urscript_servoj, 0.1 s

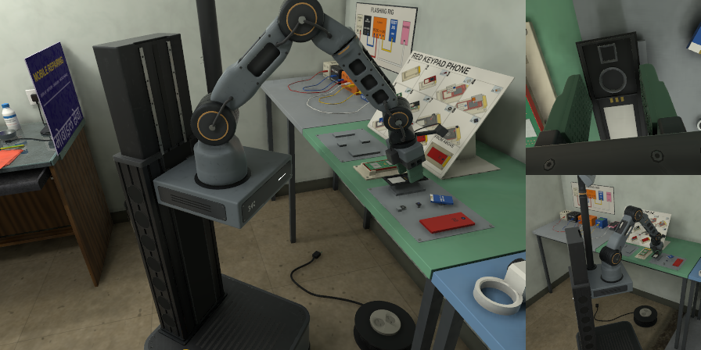R joints -28 37 104 14 21 -26, 511 262 49, 25 23 -94, 67 -74 0, 44. Torso joints 523. Base. Camera 617 -696 540, -46 75 -48, 87 50 -6
servoj([-0.4971, 0.6459, 1.8080, 0.2356, 0.3578, -0.4507])
rq_move(135)
set_torso([0.523])
set_base([0.000, 0.000, 0.0000])

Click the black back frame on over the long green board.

servoj([-0.5777, 0.6104, 1.8554, 0.1661, 0.3361, -0.3111])
rq_move(158)
